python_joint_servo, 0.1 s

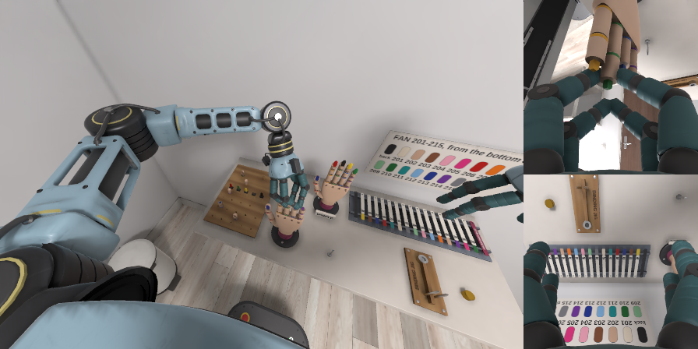R joints 113 72 -93 109 103 -106 -51, 418 -330 316, 0 0 -100, 0 100 0, 112, tips 19 -66 131, 19 66 131, -19 66 131, -19 -66 131. L joints 91 36 -92 98 -57 79 24, 391 29 219, -39 -40 -83, 80 -59 -9, 9, tips 18 11 128, 19 -14 131, -19 -5 130, -19 4 130. Torso joints 717. Base. Camera 125 24 615, 63 22 -75, 33 -94 0
right.servo_j([1.973, 1.257, -1.617, 1.901, 1.802, -1.848, -0.897])
right.gripper.move(0.112)
right.move_thumb(0.019, -0.066, 0.131)
right.move_index(0.019, 0.066, 0.131)
right.move_middle(-0.019, 0.066, 0.131)
right.move_ring(-0.019, -0.066, 0.131)
left.servo_j([1.593, 0.627, -1.605, 1.712, -0.988, 1.374, 0.417])
left.gripper.move(0.009)
left.move_thumb(0.018, 0.011, 0.128)
left.move_index(0.019, -0.014, 0.131)
left.move_middle(-0.019, -0.005, 0.130)
left.move_ring(-0.019, 0.004, 0.130)
torso.move(0.717)
base.move(0.000, 0.000, 0.000)

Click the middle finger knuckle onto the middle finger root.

right.servo_j([1.974, 1.253, -1.616, 1.896, 1.803, -1.850, -0.898])
left.servo_j([1.573, 0.637, -1.595, 1.696, -0.963, 1.376, 0.386])
left.gripper.move(0.000)
left.move_thumb(0.019, -0.021, 0.106)
left.move_index(0.019, 0.035, 0.085)
left.move_middle(-0.019, 0.038, 0.084)
left.move_ring(-0.019, -0.040, 0.082)
